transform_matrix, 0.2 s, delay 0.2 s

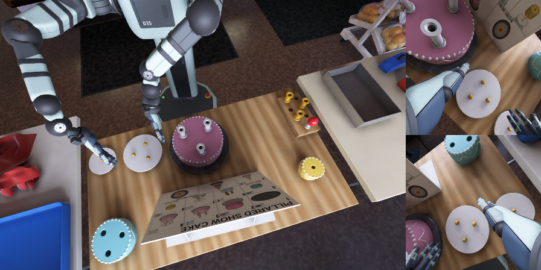R 590 -161 125, -20 88 -43, 52 -28 -81, 23, tips 46 87 63, 22 120 81, 4 126 89, -15 122 82. L 546 -64 121, 54 -71 -44, -11 -58 81, 24, tips 46 -87 63, 22 -121 81, 4 -127 88, -15 -122 82. Base. Camera 844 201 799, -40 -4 -91, 1 100 -5
right matrix: 0.833 0.516 -0.199 0.590 0.384 -0.282 0.879 -0.161 0.397 -0.809 -0.433 0.125; gripper: 0.023; thumb: 0.046 0.087 0.063; index: 0.022 0.120 0.081; middle: 0.004 0.126 0.089; ring: -0.015 0.122 0.082
left matrix: 0.833 -0.105 0.544 0.546 0.393 -0.580 -0.713 -0.064 0.390 0.808 -0.442 0.121; gripper: 0.024; thumb: 0.046 -0.087 0.063; index: 0.022 -0.121 0.081; middle: 0.004 -0.127 0.088; ring: -0.015 -0.122 0.082
base: 0.000 0.000 0.000

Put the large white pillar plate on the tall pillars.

right matrix: 0.832 0.518 -0.199 0.585 0.387 -0.286 0.877 -0.149 0.397 -0.806 -0.438 0.084; middle: 0.004 0.128 0.086; ring: -0.015 0.121 0.083
left matrix: 0.833 -0.105 0.543 0.550 0.392 -0.580 -0.714 -0.070 0.390 0.808 -0.442 0.083; thumb: 0.047 -0.087 0.063; index: 0.022 -0.120 0.081; middle: 0.004 -0.129 0.085; ring: -0.014 -0.122 0.082
